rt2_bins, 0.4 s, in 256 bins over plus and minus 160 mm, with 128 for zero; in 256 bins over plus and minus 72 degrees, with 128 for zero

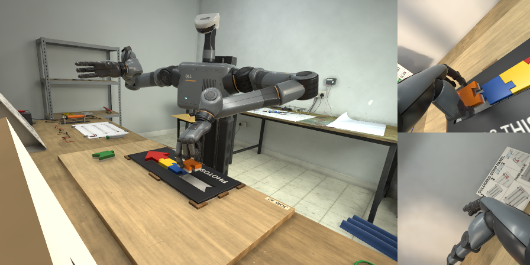R 514 -283 1214, 89 46 -2, 46 -88 -13, 96, tips 17 -13 122, 29 106 124, 6 107 125, -18 107 121. L 554 183 934, 5 12 -99, -97 23 -2, 29, tips 16 -13 124, 26 -73 125, 6 -45 64, -13 -42 56. Base. Camera 1140 483 1209, -88 -41 -26, -44 90 6

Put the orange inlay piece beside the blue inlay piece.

0 128 128 128 128 128 128 0 128 128 128 128 128 128 128 128 128 128 128 128 130 132 120 129 128 132 218 128 128 128 128 128 128 128 128 128 128 128 128 128 128 128
